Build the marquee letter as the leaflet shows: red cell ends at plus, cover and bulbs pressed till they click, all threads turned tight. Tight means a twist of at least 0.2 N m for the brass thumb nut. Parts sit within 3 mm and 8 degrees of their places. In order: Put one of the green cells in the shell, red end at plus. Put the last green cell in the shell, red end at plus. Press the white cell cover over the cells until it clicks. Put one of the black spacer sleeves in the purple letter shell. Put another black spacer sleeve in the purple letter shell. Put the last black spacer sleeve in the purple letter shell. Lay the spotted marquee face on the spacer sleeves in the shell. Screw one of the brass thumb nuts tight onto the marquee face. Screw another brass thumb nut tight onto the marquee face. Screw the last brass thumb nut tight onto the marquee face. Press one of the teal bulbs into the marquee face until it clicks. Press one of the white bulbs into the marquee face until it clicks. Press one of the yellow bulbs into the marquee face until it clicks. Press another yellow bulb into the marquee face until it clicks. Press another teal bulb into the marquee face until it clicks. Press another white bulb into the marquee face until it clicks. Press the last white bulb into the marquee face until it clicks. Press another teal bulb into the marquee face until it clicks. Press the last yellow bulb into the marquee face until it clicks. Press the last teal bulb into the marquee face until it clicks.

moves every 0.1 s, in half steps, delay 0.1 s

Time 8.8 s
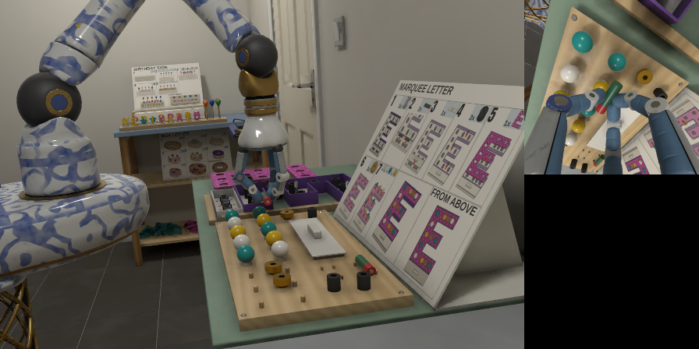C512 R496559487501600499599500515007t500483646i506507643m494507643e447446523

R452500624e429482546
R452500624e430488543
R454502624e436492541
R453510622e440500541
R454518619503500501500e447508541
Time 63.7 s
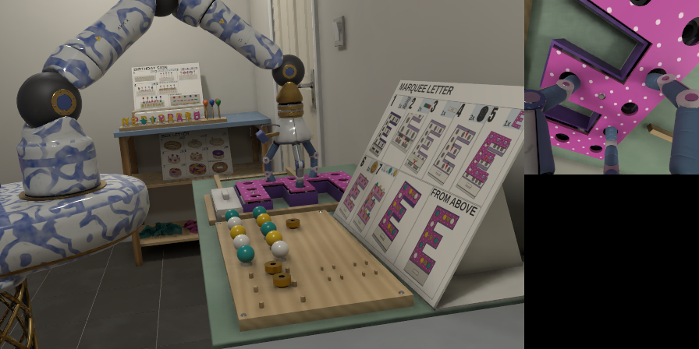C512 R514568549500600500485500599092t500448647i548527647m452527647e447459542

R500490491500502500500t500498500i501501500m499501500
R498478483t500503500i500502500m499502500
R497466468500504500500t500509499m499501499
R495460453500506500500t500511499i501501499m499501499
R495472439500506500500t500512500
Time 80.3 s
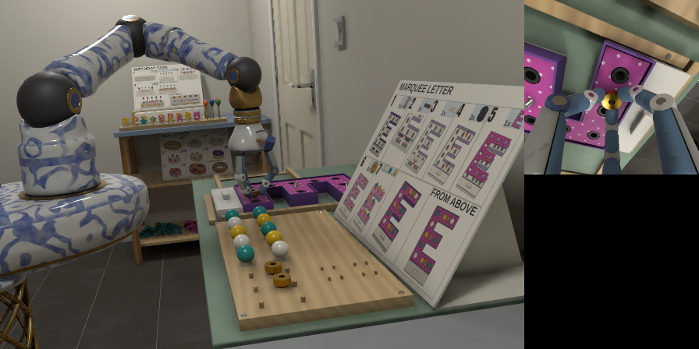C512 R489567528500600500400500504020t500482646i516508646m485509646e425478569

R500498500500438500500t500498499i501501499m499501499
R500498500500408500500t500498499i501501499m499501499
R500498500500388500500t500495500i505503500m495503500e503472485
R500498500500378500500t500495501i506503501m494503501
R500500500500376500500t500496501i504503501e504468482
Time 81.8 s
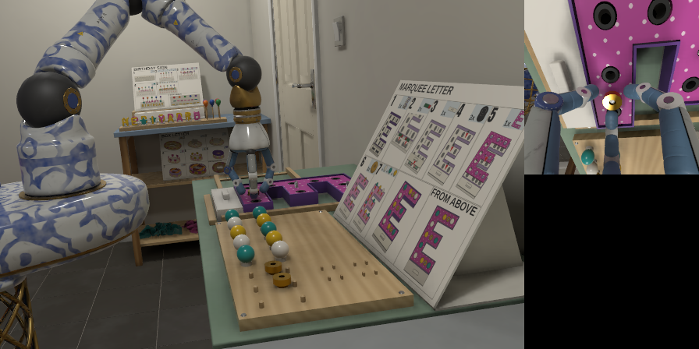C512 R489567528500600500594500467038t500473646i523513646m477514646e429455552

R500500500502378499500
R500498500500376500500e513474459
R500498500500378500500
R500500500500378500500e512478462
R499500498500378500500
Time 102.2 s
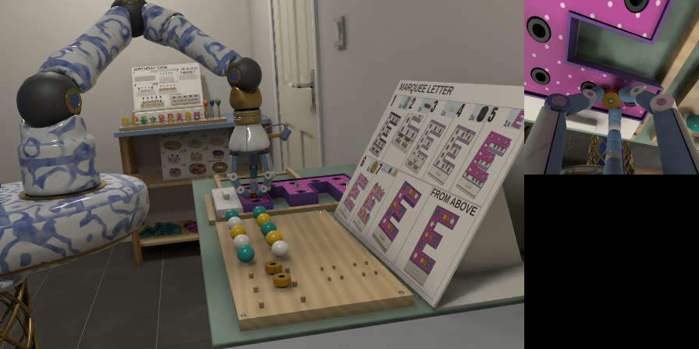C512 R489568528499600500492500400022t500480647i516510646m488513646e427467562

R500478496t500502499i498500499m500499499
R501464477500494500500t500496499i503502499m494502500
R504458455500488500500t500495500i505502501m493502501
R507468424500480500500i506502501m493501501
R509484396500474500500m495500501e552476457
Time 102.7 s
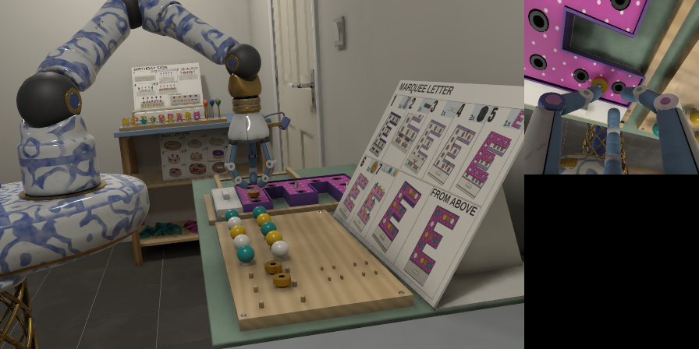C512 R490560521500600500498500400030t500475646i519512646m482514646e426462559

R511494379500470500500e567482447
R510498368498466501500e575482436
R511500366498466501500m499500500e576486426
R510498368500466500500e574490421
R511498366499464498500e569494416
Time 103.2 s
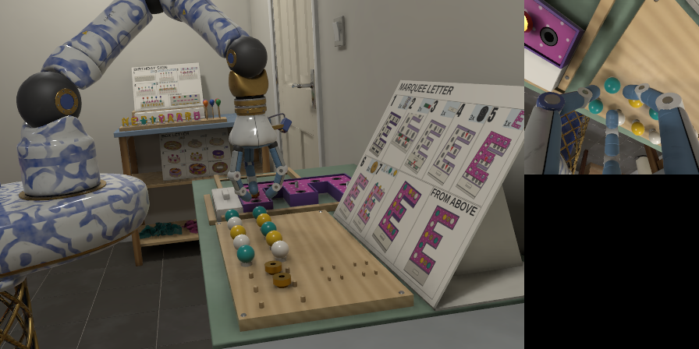C512 R492559489499600500526501404035t500475646i522512646m478513646e444457543

R510500364497464499500e566498411
R512500367497466499500e560504408
R511500370499466498500e554510406
R510504368499464498500
R510512368497466499500
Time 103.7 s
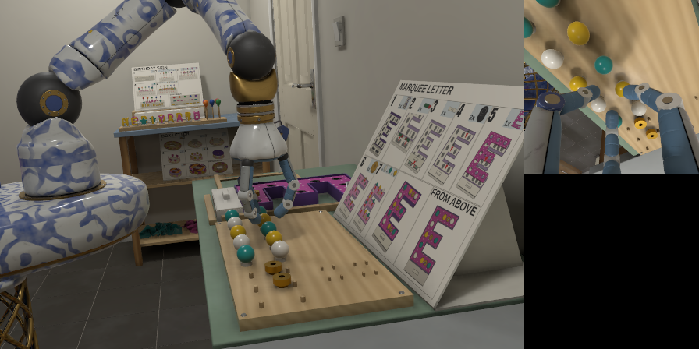C512 R495559454500600501556501417035t500475646i522512646m478513646e461457519

R509522384497470499500
R506528409497476499500
R504524444499484498500
R503514471499492498500
R501506488
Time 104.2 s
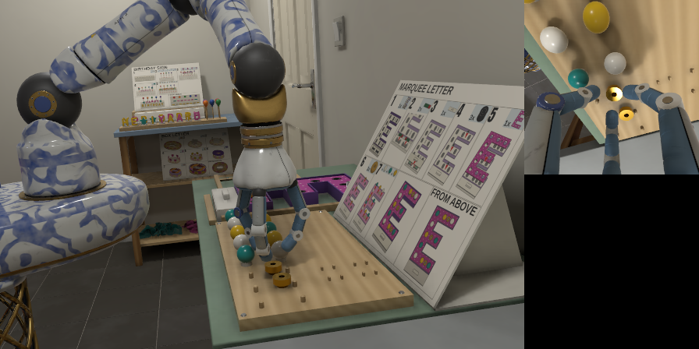C512 R497565430500600500572501431035t500475646i522512646m478513646e470463497

hold
hold
R501500502
hold
R503508501
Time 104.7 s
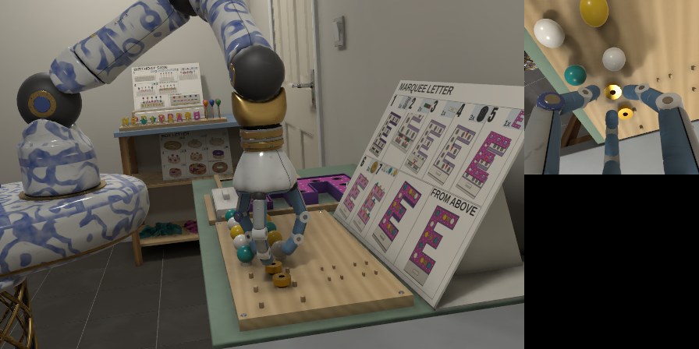C512 R497565429500600500573500431035t500475646i522512646m478513646e470464495

R505516502e510516502
R504522503
R501520502500498500500t500502500i498499500m502498500
R500516500t500504500i496498500m504497500
R500512500
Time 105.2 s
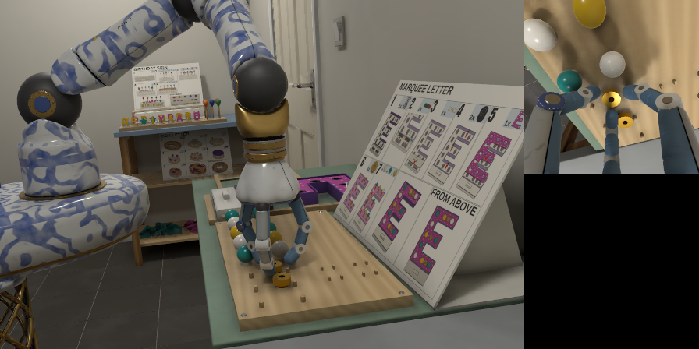C512 R498570430500600500573500432033t500476646i521512646m479513646e472467495

R500508500t500504500i496498500m504498500
Rt500504500i496498500m504498500
Rt500504500m503498500
Rt500502499i496498498m504497498
Rt500505498i492495496m509495496
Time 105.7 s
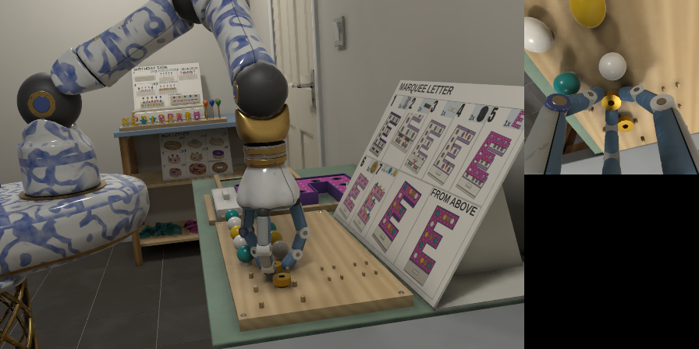C512 R498571430500600500573500432022t500481647i517510647m483510647e473467495

R500498500t500508496i488493494m512493493
R500488500i489494495m511494494
R502476504500498500500i490495495
R502460517500488500500
R504448534500472500500
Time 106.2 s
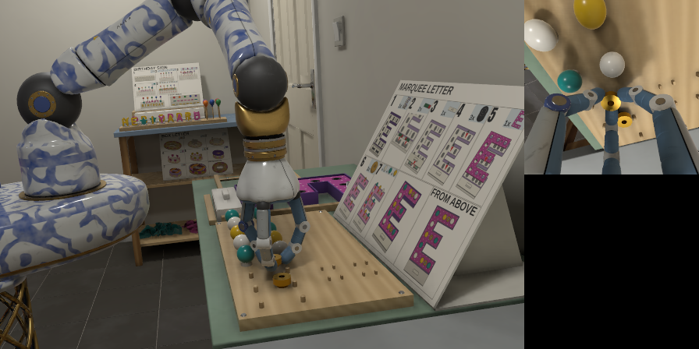C512 R498568430500600500574500433020t500482646i515508646m484509646e472466496

R508452562501452502500
R513464586501432502500e463456551
R516478604501416502500e459458555
R519490617500406500500e455462553
R517498622500402500500
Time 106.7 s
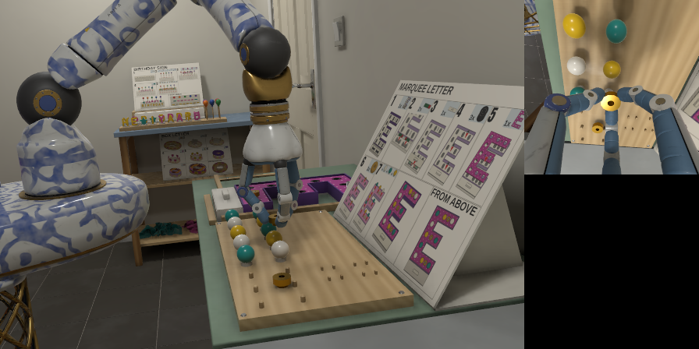C512 R501558451500600500599500484020t500482646i515508646m484509646e463455506

R517500622501404502500
R519500621501404502500
R519500621501402502500e467480531
R518498620501402502500e472486528
R518500624503402501500e475490525
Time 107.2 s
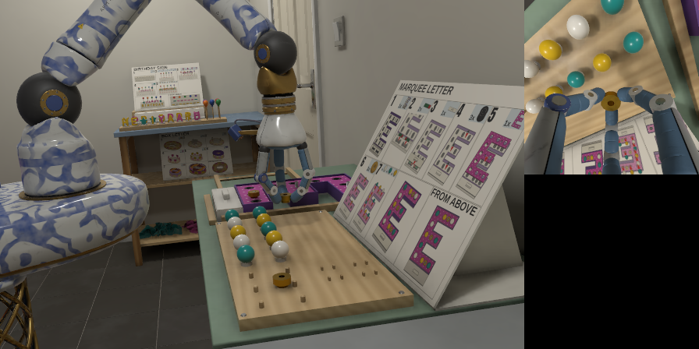C512 R506558483500600499574501567020t500482646i515508646m485509646e452447517

R519500621502404499500e480494522
R519500621502402499500e484496522
R519498621502402499500e491500521
R519500621502402499500e496506522
R517502622500402500500i490496495m510493495
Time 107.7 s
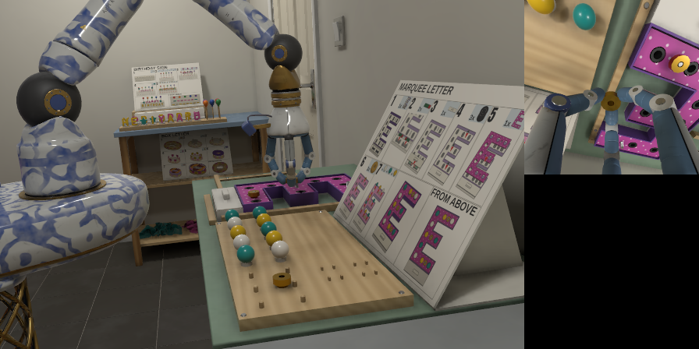C512 R510558515500600500493500600020t500482646i515508646m484509646e447446523

R516506616500406500500
R515514605502416499500
R513518588502430499500
R509516561502452499500
R506510537502470499500
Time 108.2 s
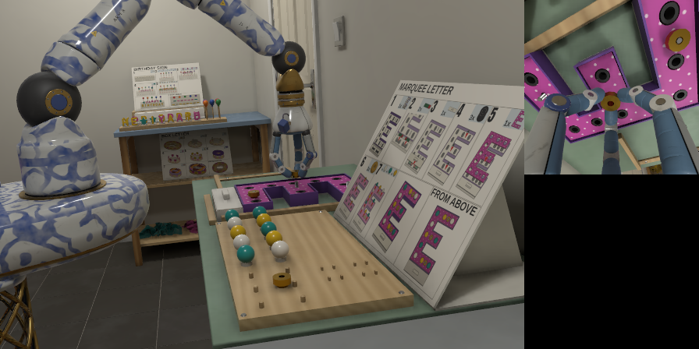C512 R514561542500600499426500568020t500482646i515508645m484508646e449450529

R504506516502486499500
hold
hold
hold
hold
hold
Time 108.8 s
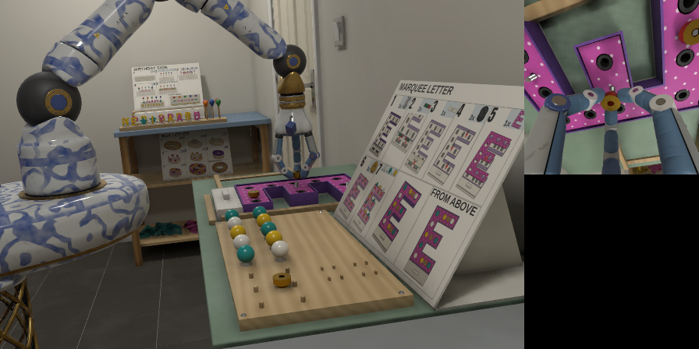C512 R515563545500600500420500560020t500482646i515508645m484508646e450452530

R498500496
hold
hold
hold
R497502499t500512494i486493493m516491491
R496508500498500501500t500513493i485492492m517491490
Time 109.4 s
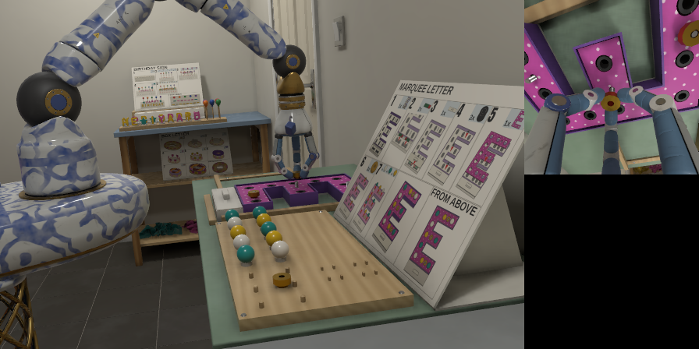C512 R514563545500600500420500560020t500482646i515508645m484508646e450452530

R496514500m518491490
R498516501t500512494m518490490
R500516500
R500514500500504500500
R500508500500530500500e497508515
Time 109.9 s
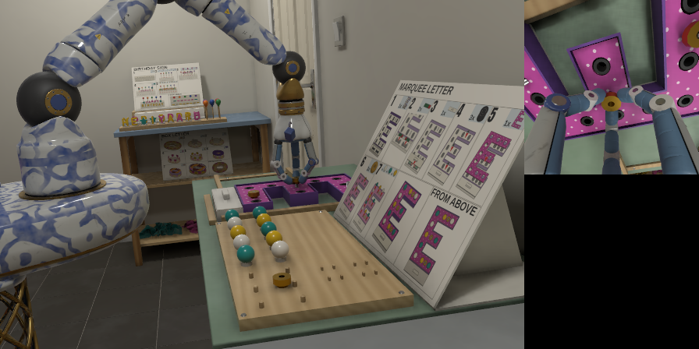C512 R514567545500600499420500561019t500483645i515508645m484509646e451453531

R500502500500560500500e492508523
R498498501500590500500
R498500501500610500500
R498500501500620500500e483516536
R500498500500622500500
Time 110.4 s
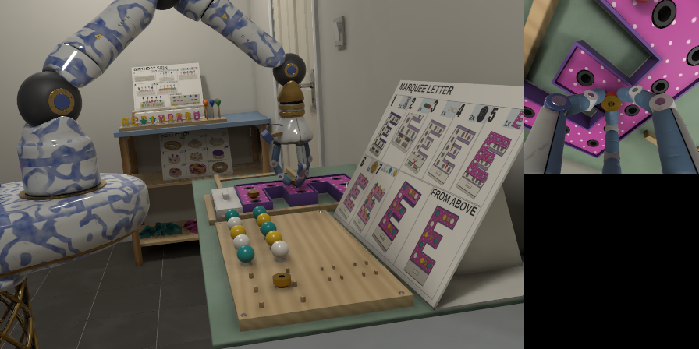C512 R514567545500600500480500598019t500483645i515508645m485509646e450456536

R500498500500622500500
R501500502500622500500i484493491e487520536
R501500502500622500500
R501498502498622501500m516488489
R502498499498622501500e488526533
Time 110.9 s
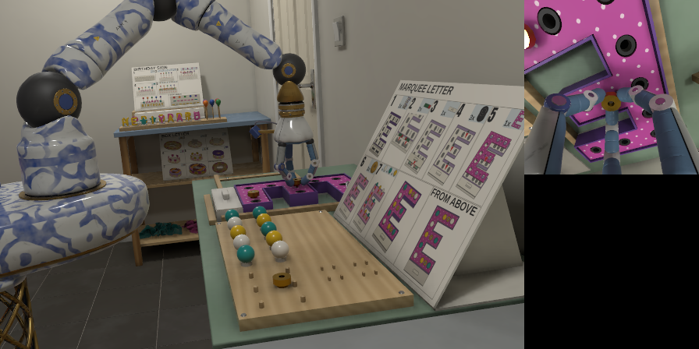C512 R514567546500600500579500561019t500483645i515508645m485509646e446461546

R502500499500622500500
R502498499499622498500
R501498497499620498500i484494492m517489490e488526529
R501498497500622500500
R499498498500624500500
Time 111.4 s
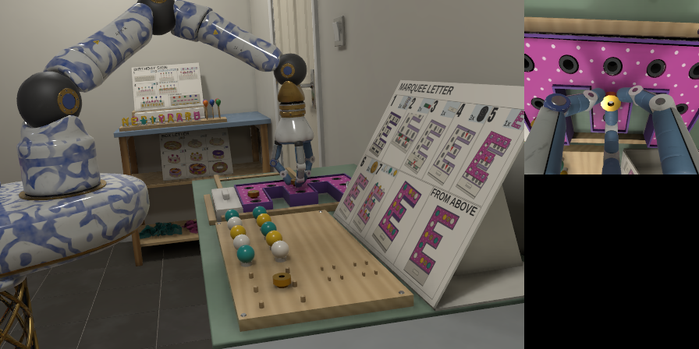C512 R514567545500600499590500456019t500482645i515508645m484509646e443467554

R499498498500622500500e491530525
R499498498499622498500
R499498498499620498500
R499498498500622500500e494528519
R499498498500622500500
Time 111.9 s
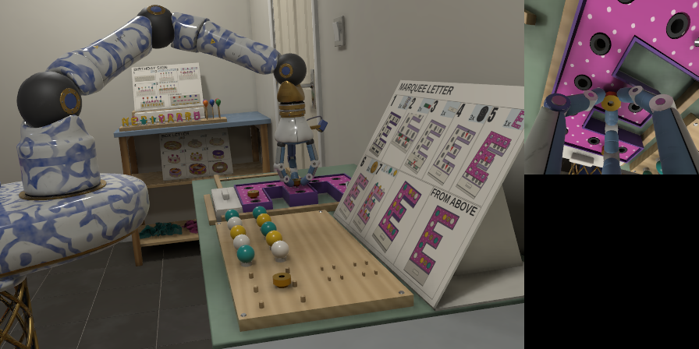C512 R514567545500600500500500400019t500482645i515508645m484509646e441474560

R499498498500622500500
R499498498500622500500e494526514
R499498498500620500500
R499498498500622500500e494528514
R499498498500620500500
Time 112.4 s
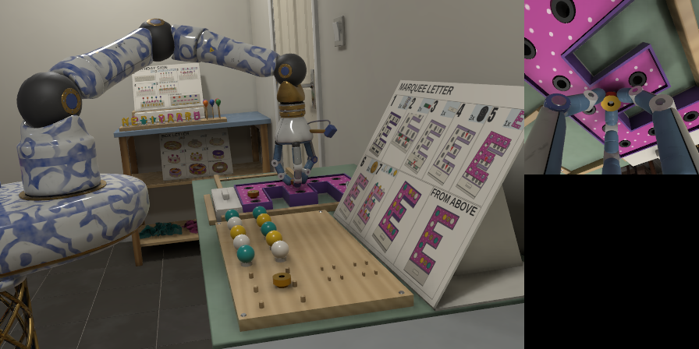C512 R514567545500600500411500455019t500482645i515508645m484509646e439481564

R500498500498602501500
R498498501500578500500
R500498500500544500500e497514506
R500498500500516500500
hold
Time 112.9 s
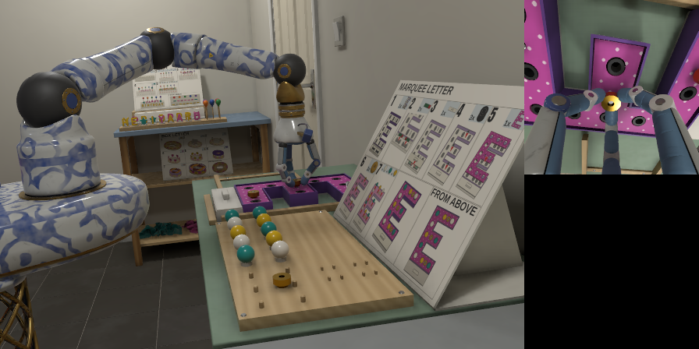C512 R514567545500600500403500524019t500482645i515508645m484509646e438486566

hold
R500498500500502500500t500509496i488495494m513491493
R501496502500498500500t500503499i496498498m505497498e500514504
R501496502500472500500t500499500i501500500m499500500e497510504
R500498500500438500500t500499500i501501500m499501500
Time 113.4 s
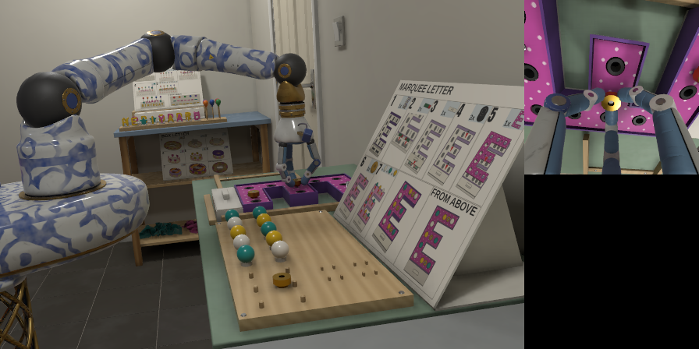C512 R514567545500600500402500522020t500482646i515509646m484509646e438488566

R499498498500408500500t500499500i501501500m499501500e502484495
R500498500500388500500t500498500i502501500m499501500
R498500501500380500500t500495499i506503500m496503499e503478492
R500498500500378500500t500494500
R499500498500378500500t500496501i505503501m496503500e503476489
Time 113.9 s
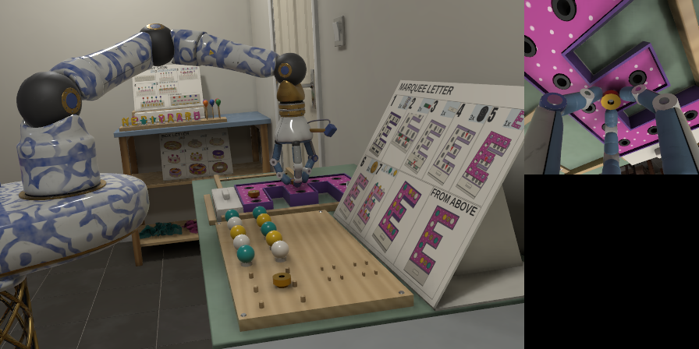C512 R514567545500600500423499436030t500477645i519511646m480511646e439484565

R500500500502378499500t500498501
R500500500500378500500e504476486
R500498500500376500500
R500498500500378500500e506476486
R500498500500378500500
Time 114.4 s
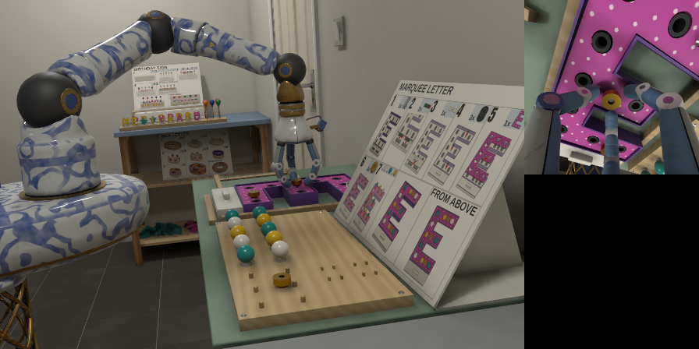C512 R514567545500600500524500403037t500474646i523513647m477513646e440477561

R500500500500378500500
R500498500500380500500e508474480
R499498498500378500500
R500500500500378500500
R500498500501376502500e511476474
